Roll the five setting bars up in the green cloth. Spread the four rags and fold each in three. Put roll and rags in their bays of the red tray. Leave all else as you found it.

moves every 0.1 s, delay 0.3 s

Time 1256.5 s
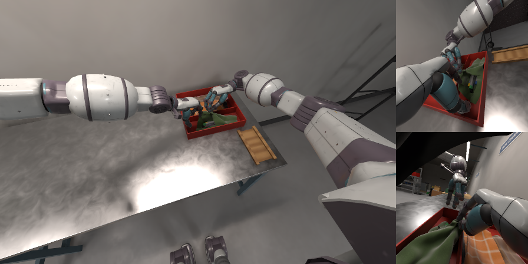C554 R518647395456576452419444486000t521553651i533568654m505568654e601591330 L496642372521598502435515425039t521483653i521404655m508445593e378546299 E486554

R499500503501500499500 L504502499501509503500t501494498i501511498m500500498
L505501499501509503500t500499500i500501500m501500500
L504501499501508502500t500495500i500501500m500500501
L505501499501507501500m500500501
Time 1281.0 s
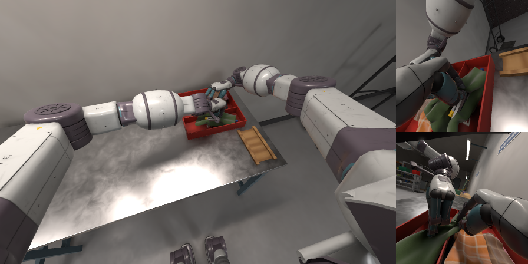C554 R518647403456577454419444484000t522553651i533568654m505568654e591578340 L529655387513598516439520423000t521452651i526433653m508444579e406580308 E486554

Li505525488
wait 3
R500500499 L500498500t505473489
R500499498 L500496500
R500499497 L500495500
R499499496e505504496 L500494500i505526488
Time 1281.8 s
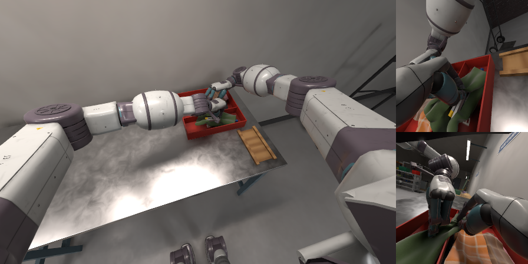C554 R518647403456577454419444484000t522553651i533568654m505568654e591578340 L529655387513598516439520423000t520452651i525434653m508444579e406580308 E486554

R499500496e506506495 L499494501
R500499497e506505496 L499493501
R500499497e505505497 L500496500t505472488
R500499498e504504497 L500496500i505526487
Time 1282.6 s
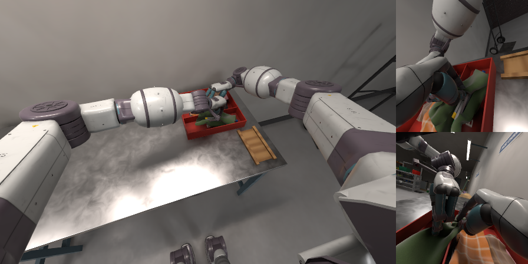C554 R518647401456577454419444484000t522553651i533568654m505568654e595581338 L529651387513598516439520423000t520452651i525434653m508444579e405578309 E486554

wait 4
Rt503522490i496483493m501492496
Rt502510496i497491497m501496498
Rt501495501i498501500m501503500e501505498
R500499500t501489502i500505500m501506500
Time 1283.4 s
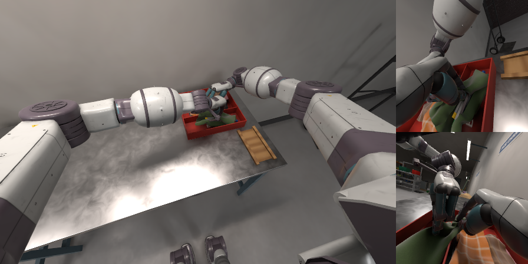C554 R518647401456577454419444484000t522553651i533568654m505568654e595581338 L529651387513598516439520423000t520452651i525434653m508444579e405577309 E486554

Rt501488502i500506500m501507501
Rt500490502m500505501
Rt500496501i500502501m500502501
Rt500500501
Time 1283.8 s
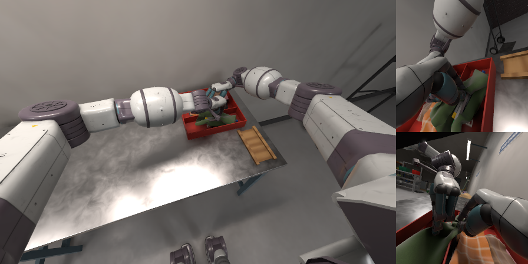C554 R518646401456577454419444484004t521547652i530571654m506572654e595582337 L529651387513598516439520423000t520452651i525434653m508444579e405577309 E486554

Rt500498500i500502500m500502500e499504498
R500499500m500502500
R500498500e500505498
R500498501t500496500i500504500m500504500e500505498
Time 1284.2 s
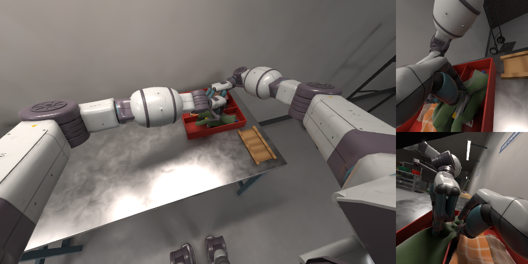C554 R518646401456577454419444484014t521541654i530575655m506575655e595582337 L529651387513598516439520423000t520452651i525434653m508444579e405577309 E486554

R500497501t500498500i500502500m500502500e501505498
R501495503501501499500t500495500i500505500m500505500e503502498
R503492505503501499500i500504500m500504500e507500497
R504489506505502498500m500504500e510499496
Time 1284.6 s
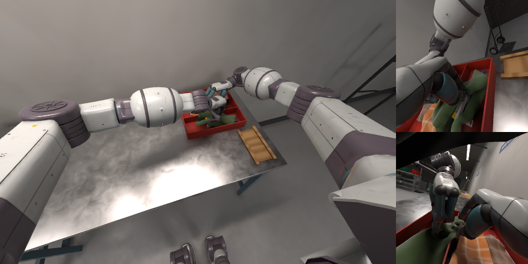C554 R518646401456577454419444484021t521537654i530578654m506578655e595584336 L529651387513598516439520423000t520452651i525434653m508444579e405577309 E486554

R506489507506502497500e513499495
R507486509507503497500e515496495
R509488509506503496500
R509489508506503496500
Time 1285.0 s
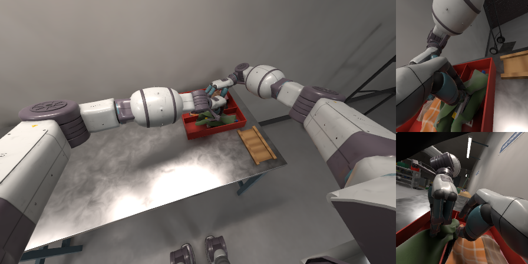C554 R519643403457580458417447483029t521533654i530583655m506583655e598585335 L529651387513598516439520423000t520452651i525434653m508444579e405578309 E486554

R510491507505504495500
R513494507504505495500
R516493507503505495500
R520494507503506494500
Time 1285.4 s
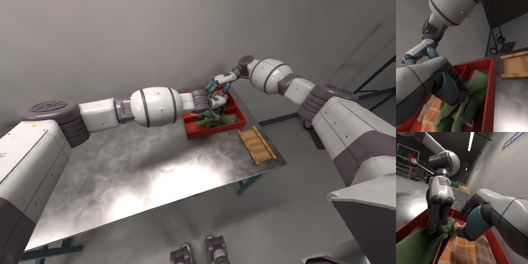C554 R523638407461586467413454482030t521533654i530583655m506583655e604582334 L529651387513598516439520423000t520452651i525434653m508444579e405577309 E486554

R522495507504507493500
R525496508504508493500
R525496507503509494500e523487490
R525496507503509494500e523486490
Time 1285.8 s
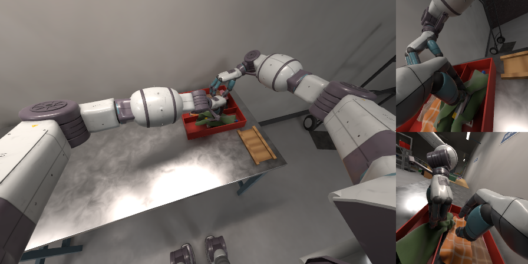C554 R530636411466591475408462487030t521533654i530583655m506583655e611578331 L529651387513598516439520423000t520452651i525434653m508444579e405577309 E486554

R525496507503509494500
R523497506503510494500
R521496504502510495500
R521496501501511495500
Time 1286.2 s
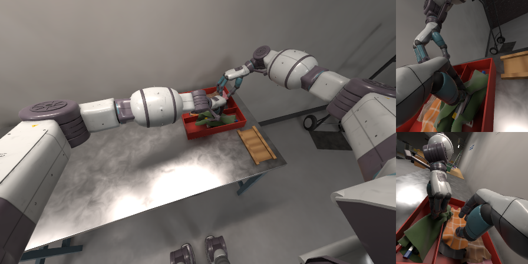C554 R539634414471594482405470496030t521533654i530583655m506583655e620573327 L529651387513598516439520423000t520452651i525434653m508444579e405577309 E486554

R521497497501512495500
R522497494500513495500
R523497490500514496500
R523496488499514496500e528484477
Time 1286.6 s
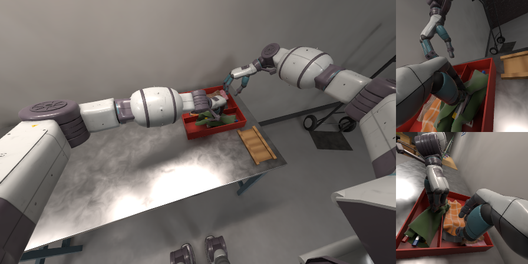C554 R550633416478597488403479512030t521533654i530583655m506583655e629569322 L529651387513598516439520423000t520452651i525434653m508444579e405577309 E486554

R521497488499513496500
R519497489499512497500
R516499489498511498500
R513498492499508498500
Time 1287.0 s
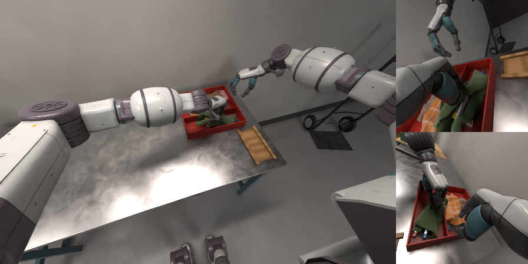C554 R560632412482598491406486531030t521533654i530583655m506583655e641564313 L529651387513598516439520423000t520452651i525434653m508444579e405577309 E486554

R508499495499505499500
hold
hold
hold
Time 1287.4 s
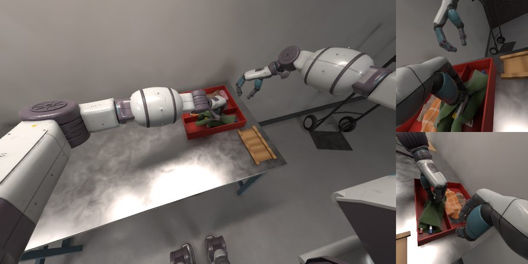C554 R566631408484598492411489544030t521533654i530583655m506583655e648560306 L529651387513598516439520423000t520452651i525434653m508444579e405577309 E486554

hold
R500499500 L500498501
L499496502
L499494504
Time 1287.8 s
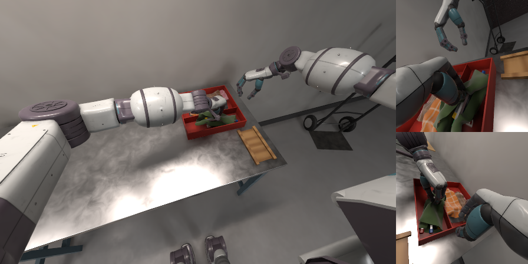C554 R567631408484598492412490545030t521533654i530583655m506583655e649559305 L529651387513598516439520423000t520452651i525434653m508444579e405577309 E486554

L498493505
L498492505
L498491506
L498491506
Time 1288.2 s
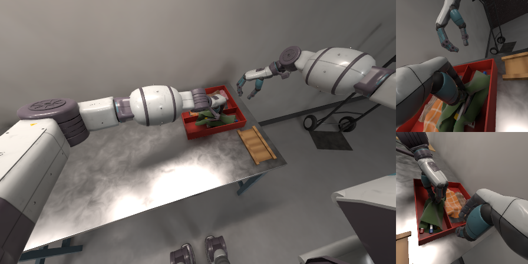C554 R567631408484598492411490545030t521533654i530583655m506583655e649559305 L529649388513598516439520423000t520452651i525434653m508444579e405576309 E486554

L498491507
L497492507e500491503
L497493507e500491503
L498494507e500492502
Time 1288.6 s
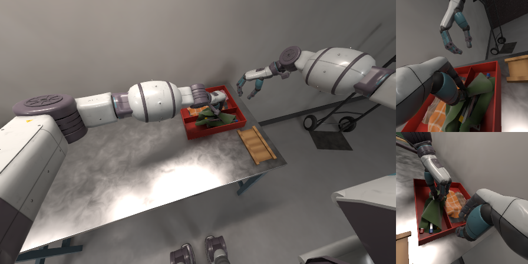C554 R567631408484598492411490545030t521533654i530583655m506583655e649559305 L528646390513598516439520423000t520452651i525434653m508444579e405574310 E486554

L498495507e501494502
L498497507e501495502
L497499507
L497498508
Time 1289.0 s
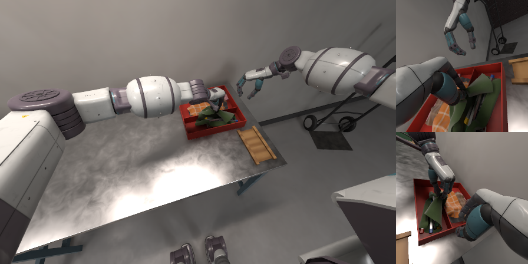C554 R567631408484598492411490545030t521533654i530583655m506583655e649559305 L527642394513598516439520423000t520452651i525434653m508444579e405570311 E486554

L496497509
L497498509
L497499509
L497499510
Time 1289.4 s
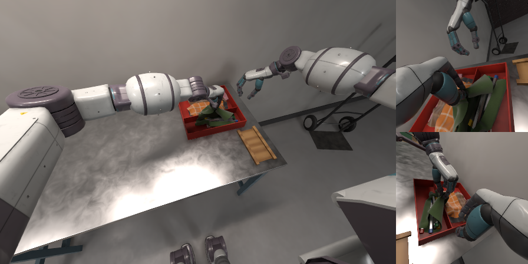C554 R567631408484598492411490545030t521533654i530583655m506583655e649559305 L526641397513598516439520423000t520452651i525434653m508444579e406568312 E486554

L496499510
L496499509
L497499508
L498499507
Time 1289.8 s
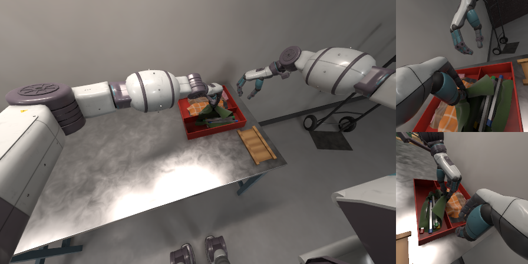C554 R567631408484598492411490545030t521533654i530583655m506583655e649559305 L524641401513598516439520423000t520452651i525434653m508444579e406567313 E486554

L498499506e502495502
L498499505e501495502
L498499504e501497501
hold
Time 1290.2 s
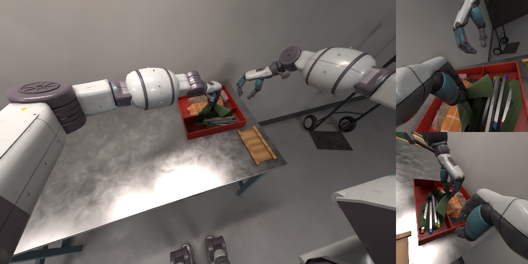C554 R567631408484598492411490545030t521533654i530583655m506583655e649559305 L523641404513598516439520423000t520452651i525434653m508444579e407566313 E486554

hold
hold
hold
hold
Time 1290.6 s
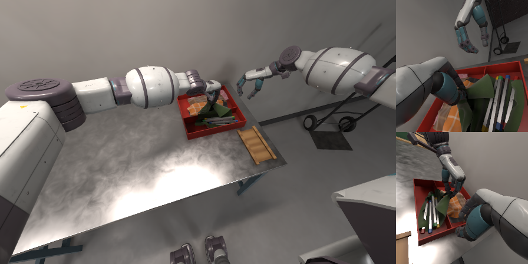C554 R567631408484598492411489545030t521533654i530583655m506583655e649559305 L523640405513598516439520423000t520452651i525434653m508444579e408565314 E486554

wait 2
Rt500499500i499502501
Rt500490502i498513503m500492496
Rt500474502i496526502m501475474
Rt500461500i493537499m502471452
Rt501467498i493534496m503482448
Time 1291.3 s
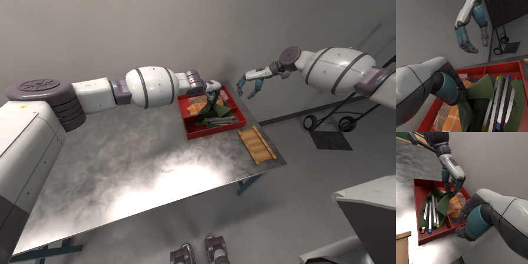C554 R567631408484598492411490545030t521533653i530583655m506583655e649559305 L523640405513598516439520423000t520452651i525434653m508444579e408565314 E486554

Rt501476496m501498467
Rm500500485
Ri500503499m500499494
hold
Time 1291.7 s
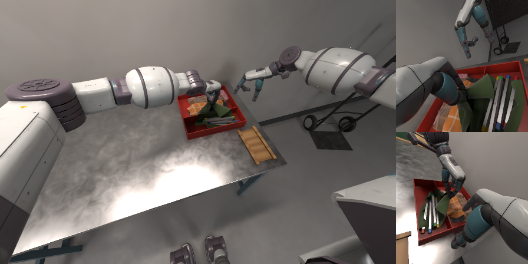C554 R567631408484598492411490545070t521497655i523621656m508554609e649559305 L523640405513598516439520423000t520452651i525434653m508444579e408565314 E486554

R500500498500501499500
R501501494501502497500
R501501490501504495500
R502501486500505494500 L500499500
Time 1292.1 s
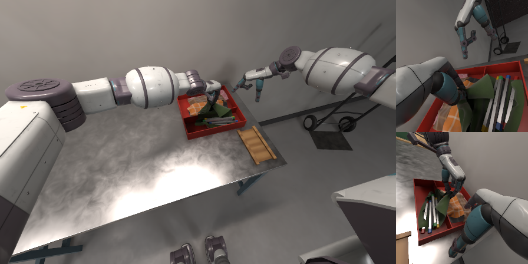C554 R567631408484598492411490545085t522486652i522629653m508554593e649559305 L523640405513598516439520423000t520452651i525434653m508444579e408565314 E486554

R502501484500506493500
R503501482500507492500
R502502481500507491500
R502502480500508490500
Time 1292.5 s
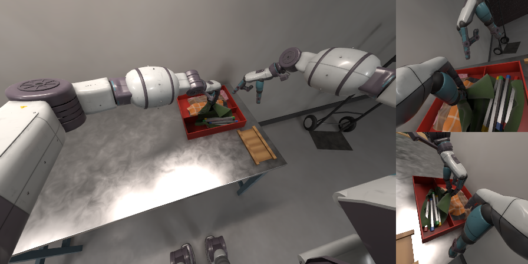C554 R567631404490599493413495550085t522486652i522629653m508554593e651557302 L523640405513598516439520423000t520452651i525434653m508444579e408565314 E486554

R501503479500508490500
R501504480500508490500
R501504482500508491500e504493495
R500505484500507492500
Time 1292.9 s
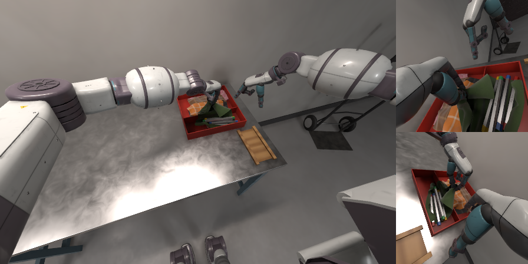C554 R569632396502600493419505559085t522486652i522629653m508554593e655553297 L523640405513598516439520423000t520452651i525434653m508444579e408565314 E486554

R500506486500507492500
R499508488500506493500
R499508491499505494500
R499509494499505495500
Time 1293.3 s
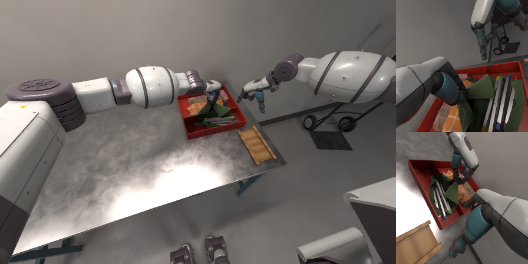C554 R570634389513599492427514567085t522486652i522629653m508554593e657551295 L523640405513598516439520423000t520452651i525434653m508444579e408565314 E486554

R498511496499504496500
R498514496499504496500
R498515496499504496500
R498515497500503496500
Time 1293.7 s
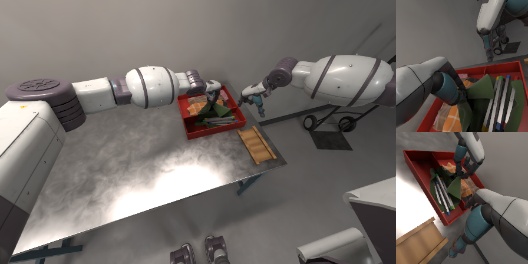C554 R570637384522597490435522573085t522486652i522629653m508554593e657552295 L523640405513598516439520423000t520452651i525434653m508444579e408565314 E486554

R499514498500503497500
R500514498
R500513499500501499500
R499512499
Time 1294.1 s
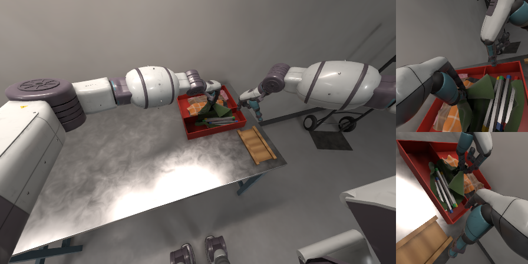C554 R569643383526596488441526576085t522486652i522629653m508554593e655554298 L523640405513598516439520423000t520452651i525434653m508444579e408565314 E486554

R499511499
R500511499
R500510500
R500509500
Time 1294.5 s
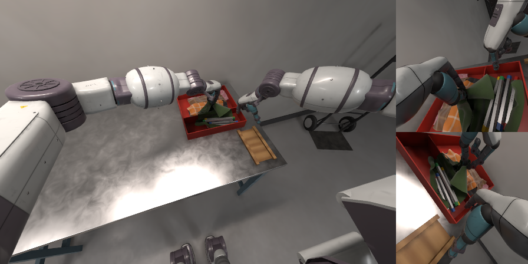C554 R569648382528595487443527577085t522486652i522629653m508554593e654556299 L523640405513598516439520423000t520452651i525434653m508444579e408565314 E486554

R500507500
R501506500e499498502
hold
R500501501
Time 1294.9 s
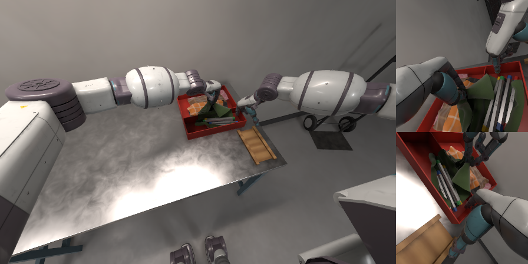C554 R569653382528595487443528577085t522486652i522629653m508554593e653557300 L523640405513598516439520423000t520452651i525434653m508444579e408565314 E486554

hold
hold
hold
R500501499
R500502498
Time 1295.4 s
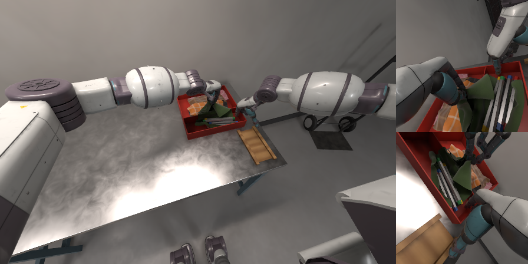C554 R569655382528595487443527577085t522486652i522629653m508554593e653557300 L523640405513598516439520423000t520452651i525434653m508444579e408565314 E486554

R500504498
R500504498
R499504498
R499503498
R498501499
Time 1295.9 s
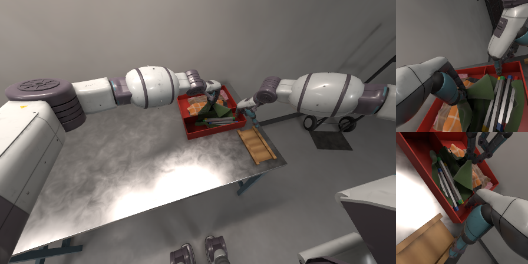C554 R569656381528595487443527577085t522486652i522629653m508554593e653557300 L523640405513598516439520423000t520452651i525434653m508444579e408565314 E486554

R498500499
R497500500
R496501500
R494500500
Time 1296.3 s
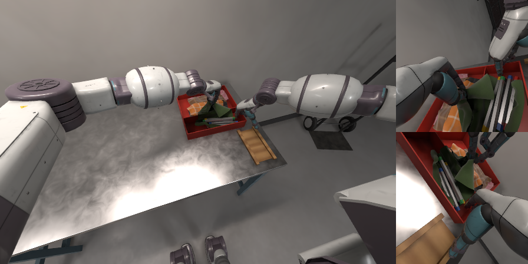C554 R569657381528595487443527577085t522486652i522629653m508554593e653558300 L523640405513598516439520423000t520452651i525434653m508444579e408565314 E486554

R494500499
R494500499
R494500499
R494500499
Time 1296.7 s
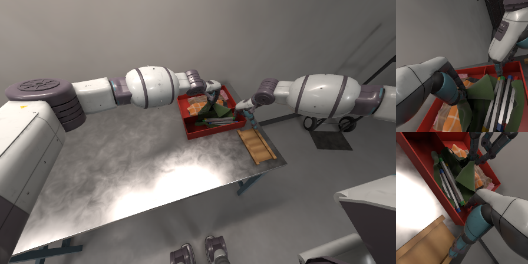C554 R567657380528595487443527577085t522486652i522629653m508554593e652558301 L523640405513598516439520423000t520452651i525434653m508444579e408565314 E486554

R494500499
R495500499
R496500499
R497500499
